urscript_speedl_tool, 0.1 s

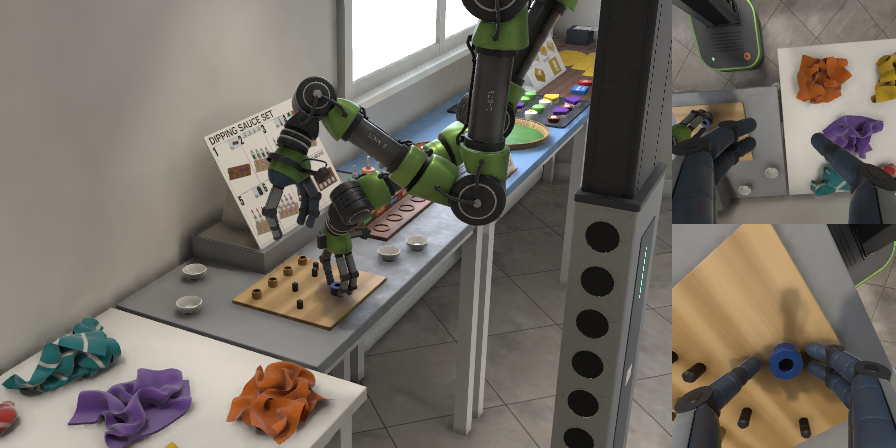R -9 938 1794, 2 100 -3, 51 -3 -86, 49, tips 0 -33 145, 12 32 146, -12 33 146. L -91 656 1496, 0 100 0, -64 0 -77, 59, tips 0 38 145, 12 -38 146, -12 -38 146. Base. Camera 968, -1 40 92, 100 1 0

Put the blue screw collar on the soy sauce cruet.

speedl(in_tool([0.000, 0.003, 0.005, 0.00, 0.00, 0.00]), a=5) # right
rq_move(157) # right
set_thumb([0.000, 0.000, 0.000]) # right
set_index([0.000, 0.000, 0.000]) # right
set_middle([0.000, 0.000, 0.000]) # right
speedl(in_tool([0.000, 0.000, 0.000, 0.00, 0.00, 0.00]), a=5) # left
rq_move(135) # left
set_thumb([0.000, 0.000, 0.000]) # left
set_index([0.000, 0.000, 0.000]) # left
set_middle([0.000, 0.000, 0.000]) # left
set_base([0.000, 0.000, 0.00])
